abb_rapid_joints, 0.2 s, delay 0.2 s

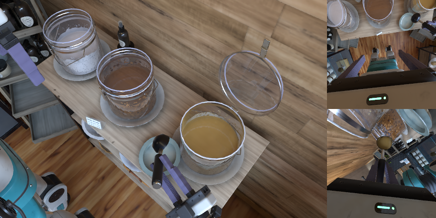R joints -3 68 -14 73 -7 92 -150, 389 -355 198, 23 96 17, -73 29 -62, 26. L joints 139 7 -87 83 -42 103 -98, 304 -25 449, 0 0 -100, 0 -100 0, 128. Torso joints 390. Camera 241 -536 886, 36 36 -86, 66 -75 -4
T_ROB_R: MoveAbsJ [-3.0,68.3,-14.0,72.9,-7.2,91.9,-150.5], vmax, fine, tool0;
T_ROB_R: g_MoveTo 26.0;
T_ROB_L: MoveAbsJ [139.1,7.3,-87.3,82.8,-41.7,102.7,-97.6], vmax, fine, tool0;
T_ROB_L: g_MoveTo 128.0;
Set_torso [389.6];

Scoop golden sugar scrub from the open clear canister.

T_ROB_R: MoveAbsJ [1.0,62.0,-16.4,65.9,-12.9,95.6,-152.0], vmax, fine, tool0;
T_ROB_R: g_MoveTo 0.0;
T_ROB_L: MoveAbsJ [139.2,7.7,-87.2,83.3,-41.7,102.5,-97.4], vmax, fine, tool0;
